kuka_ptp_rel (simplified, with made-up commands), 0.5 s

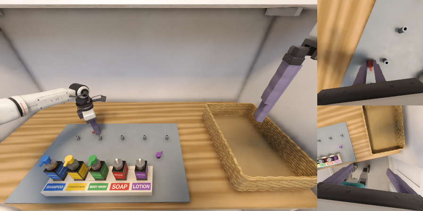R joints 141 36 -111 96 -50 97 -125, 405 -173 393, 0 0 -100, 0 -100 0, 128. L joints 71 67 -84 71 -93 76 -32, 473 518 28, 0 0 -100, -59 -80 0, 22. Torso joints 399. Base. Head 20 37. Camera 152 30 562, 75 27 -60, 34 -94 0

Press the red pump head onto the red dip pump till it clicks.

R: PTP_REL {A1 0.02, A2 0.06, A3 0.00, A4 0.06, A5 0.00, A6 0.00, A7 0.01}
L: PTP_REL {A1 4.02, A2 4.00, A3 2.01, A4 9.29, A5 -0.59, A6 6.37, A7 12.77}
L: GRIP(13.2)
